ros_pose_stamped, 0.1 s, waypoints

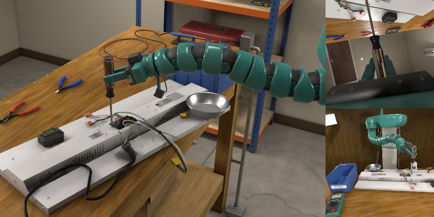R 571 600 222, 46 80 -38, -87 50 0, 25. Camera -632 849 808, 82 -29 -49, -31 -95 3
pose: {position: {x: 0.5711, y: 0.5997, z: 0.2215}, orientation: {x: -0.416, y: 0.718, z: 0.282, w: 0.482}}
gripper: {position: 0.0254}

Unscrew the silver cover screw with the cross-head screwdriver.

pose: {position: {x: 0.5711, y: 0.5997, z: 0.2175}, orientation: {x: -0.455, y: 0.696, z: 0.306, w: 0.464}}
gripper: {position: 0.0004}
